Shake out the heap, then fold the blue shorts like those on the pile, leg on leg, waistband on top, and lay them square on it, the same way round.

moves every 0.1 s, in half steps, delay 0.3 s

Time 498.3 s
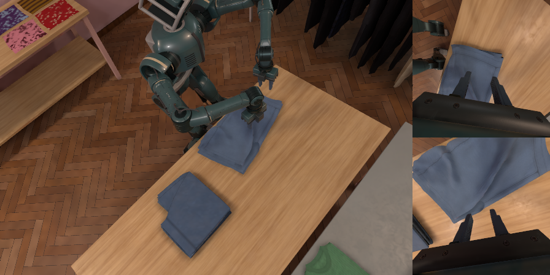C560 R514790426501600499578500562039e441739406 L534794484506600496585493448045e532721559

R487526472500534500500
R486526474500534500500
R487526475500534500500
R488526474500534500500
R487526472500534500500
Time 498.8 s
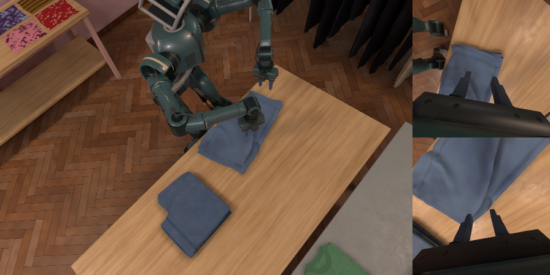C560 R510797418500600500594500534039e437742403 L534794484506600496585493448045e532721559

R487526472500534500500
R488524474500534500500
R487526472499534502500
R486526474498534499500
R487526475498534499500
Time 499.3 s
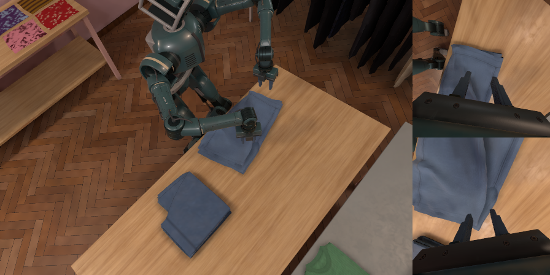C560 R507804411500600500600500501039e432745402 L534794484506600496585493448045e532721559

R488526474500534500500
R488524474500534500500
R489522476500530500500e492502497
R490520479500526500500
R494514484500520500500
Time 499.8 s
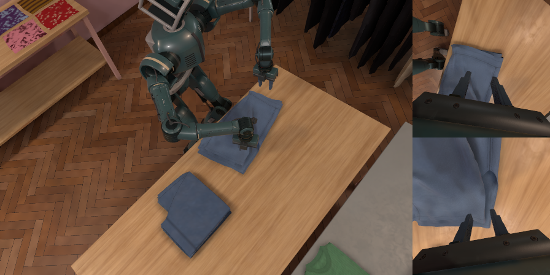C560 R503812403500600500595500468039e429748400 L534794484506600496585493448045e532721559

R495510490500514500500
hold
R498502499
R500500500500500500500
hold
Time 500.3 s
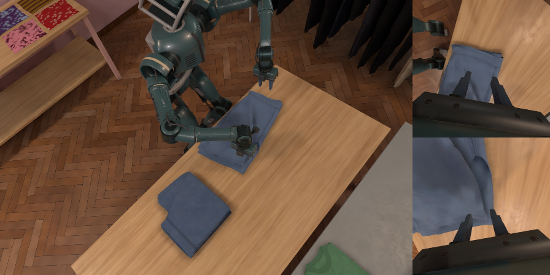C560 R501816398500600500585500447039e427749400 L534794484506600496585493448045e532721559

hold
hold
hold
R501500503
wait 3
R500506500
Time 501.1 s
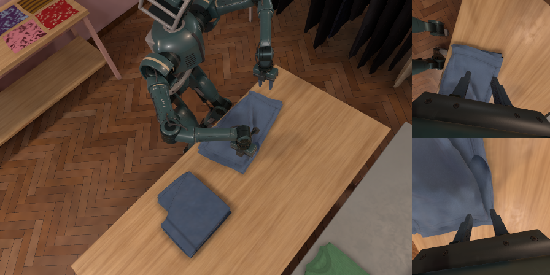C560 R501817398500600500585500447039e427749400 L534794484506600496585493448045e532721559

R498512499
R498522499
R498528499
R498530499
R498528499
R498522499
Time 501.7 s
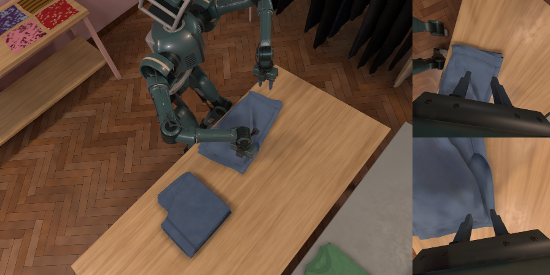C560 R501820398500600500585500447039e427750400 L534794484506600496585493448045e532721559

R497516501
R500508500
hold
R500500500
R499500502500500500495
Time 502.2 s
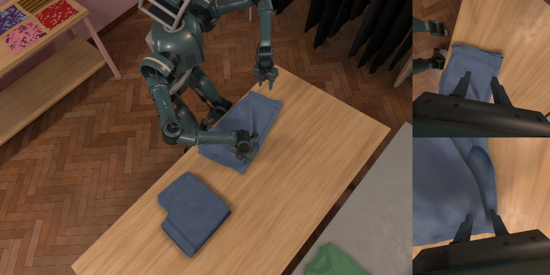C560 R500826398500600500585500447039e427753400 L534794484506600496585493448045e532721559

hold
R500500500
hold
R500500500500500500494
hold
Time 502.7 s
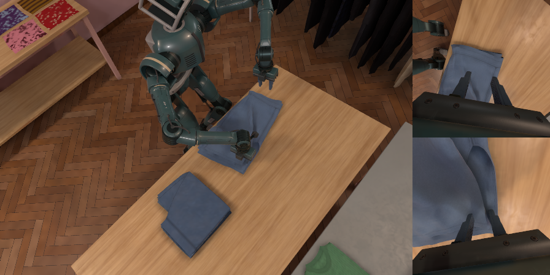C560 R500826398500600500585500447034e427753400 L534794484506600496585493448045e532721559

R500500500500500500495
hold
R500500500500500500493
hold
hold
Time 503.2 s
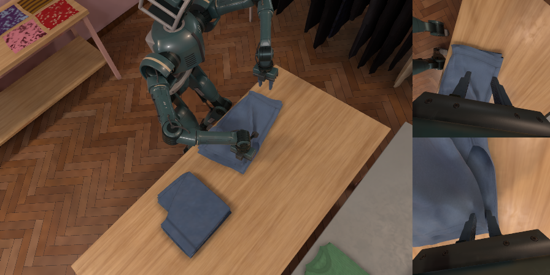C560 R500826398500600500585500447023e427753400 L534794484506600496585493448045e532721559

hold
R500500500500500500494
hold
hold
hold
R500500500500500500497
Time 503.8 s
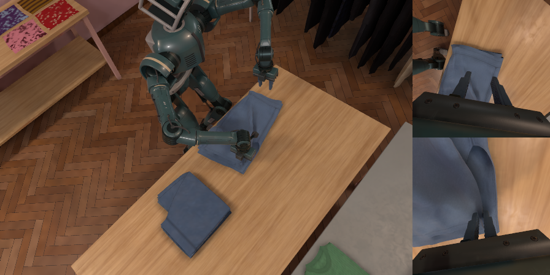C560 R500826398500600500585500447010e427753400 L534794484506600496585493448045e532721559

hold
hold
hold
R500500500500500500495
hold
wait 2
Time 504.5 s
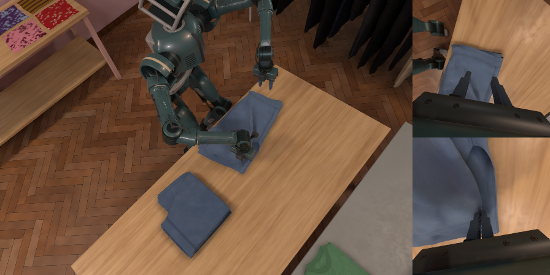C560 R500826398500600500585500447004e427753400 L534794484506600496585493448045e532721559

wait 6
R501498498
R502496494
R501492491
R502490489500498500500
R503490485
R503492485
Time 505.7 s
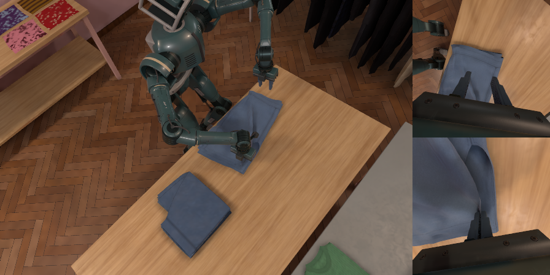C560 R500826398500600500585500447002e427753400 L534794484506600496585493448045e532721559

R504496483
R504500483
R502502482
R503502481
R505502482
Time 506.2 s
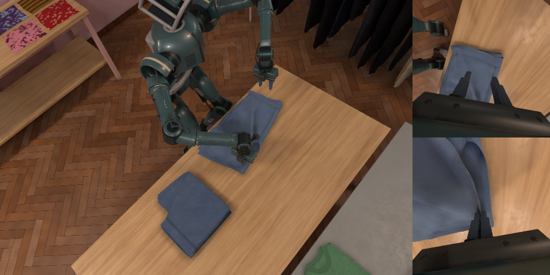C560 R501824393500600500585500448002e428752400 L534794484506600496585493448045e532721559

R503502485
R500502488
R501502491
hold
hold
